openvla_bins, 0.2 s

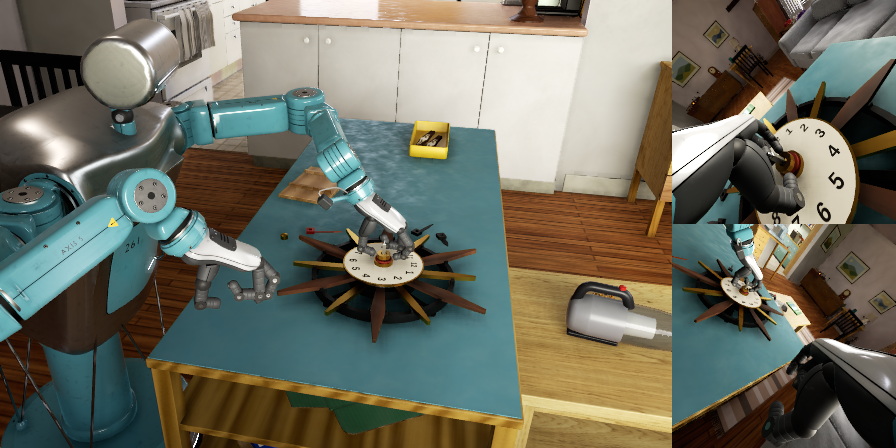R -141 120 824, -1 88 47, 97 -10 20, 28, tips 16 17 107, 17 77 107, 6 44 74. L 97 70 1160, -1 88 47, -96 -14 24, 20, tips 16 -22 106, 17 -71 108, 7 -43 74. Base. Camera 655, 1 -88 -47

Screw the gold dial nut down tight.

128 128 128 128 128 128 76 128 128 128 128 128 128 128 128 128 127 127 128 128 58 91 55 128 128 128 128 128 128 128 128 128 128 128 128
